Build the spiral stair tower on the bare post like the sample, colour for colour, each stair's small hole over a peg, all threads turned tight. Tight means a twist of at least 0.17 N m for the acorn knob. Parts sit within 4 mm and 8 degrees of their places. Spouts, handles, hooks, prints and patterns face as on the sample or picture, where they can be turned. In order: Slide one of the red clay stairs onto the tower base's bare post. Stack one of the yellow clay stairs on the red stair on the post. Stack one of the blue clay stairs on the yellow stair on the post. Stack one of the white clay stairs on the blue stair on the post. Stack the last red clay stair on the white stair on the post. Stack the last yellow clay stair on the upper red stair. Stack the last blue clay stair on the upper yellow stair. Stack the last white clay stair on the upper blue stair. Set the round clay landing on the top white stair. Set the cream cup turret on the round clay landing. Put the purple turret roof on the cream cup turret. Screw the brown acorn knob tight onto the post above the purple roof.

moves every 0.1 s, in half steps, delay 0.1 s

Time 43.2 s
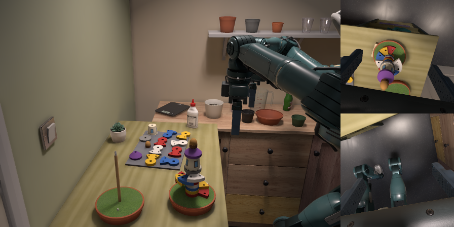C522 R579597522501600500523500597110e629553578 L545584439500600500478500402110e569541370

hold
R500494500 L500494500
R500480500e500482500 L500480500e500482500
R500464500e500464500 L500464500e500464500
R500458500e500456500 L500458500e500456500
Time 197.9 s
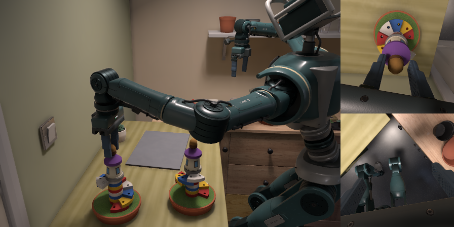C522 R583587593501600500560500580110e651544623 L455605439500600500473500404037e521566408

L500500500500474500500e503494500
L500498500500446500500
L500496500500418500500
L500498500500398500500
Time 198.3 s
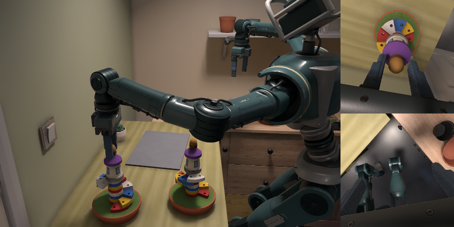C522 R583587593501600500560500580110e651544623 L455605439500600500500500400037e521566408

L500498500500390500500
L500498500500390500500
L502498499500390500500
L502498499500388500500
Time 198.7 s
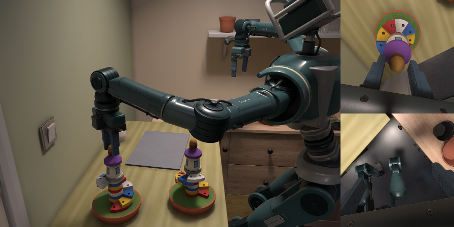C522 R583587593501600500560500580110e651544623 L455605439500600500571500430037e521566408

L500498500500388500500
Re500500500 L500500500500388500500e502494499
L501502502500388500500
L501500502503388500500
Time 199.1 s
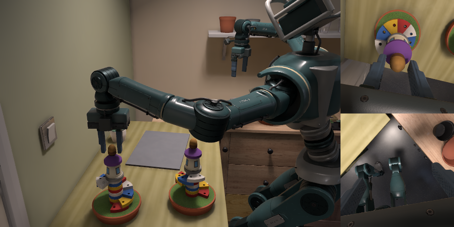C522 R583587593501600500560500580110e651544623 L455605439500600499600500504037e521566408

L502500499502390499500
L502500499500390500500
L500500500500388500500
L500500500500388500500
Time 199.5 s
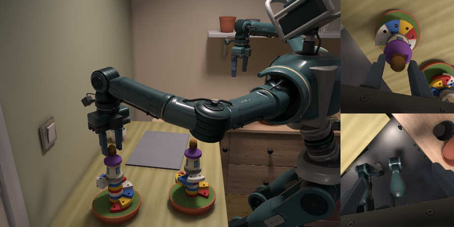C522 R583587593501600500560500580110e651544624 L456605439500600500566500575037e521566408

L501500502500388500500
L500500503500388500500
L498500501500388500500
L500500500500390500500
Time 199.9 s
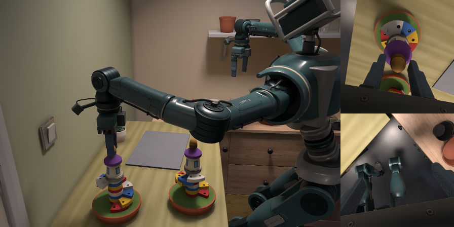C522 R583587593501600500560500580110e651544624 L456604439500600500480500598037e521566408

L500500500500390500500e501494502
L500500500502388499500
L498500501502388499500
L498500501500388500500
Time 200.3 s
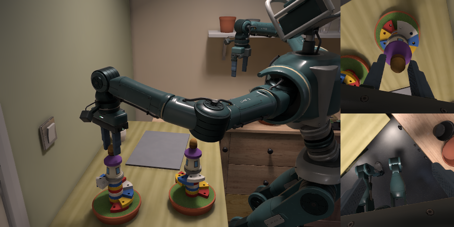C522 R583587593501600500560500580110e651543624 L456604439500600500421500561037e521566408

L498500501500388500500
L500500500500390500500
L500500500500388500500
L500500500500390500500
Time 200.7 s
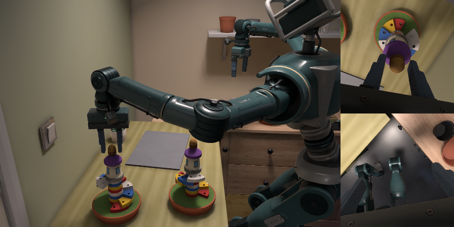C522 R583587593501600500560500580110e651543624 L455604440500600500401500484037e521566408

L500500500502406499500
L500500500502428499500
L500500500500460500500
hold
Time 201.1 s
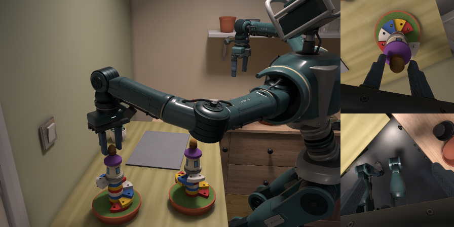C522 R583587593501600500560500580110e651543624 L455604440500600500429500430037e521566408

L500500500500498500500
L499500498500500500478
hold
hold
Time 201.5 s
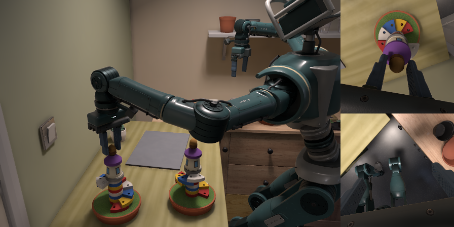C522 R583587593501600500560500580110e651543624 L455604439500600500431500428028e521566408

hold
L500500500500502500490
L500502500500514500490
L500504500500532500500
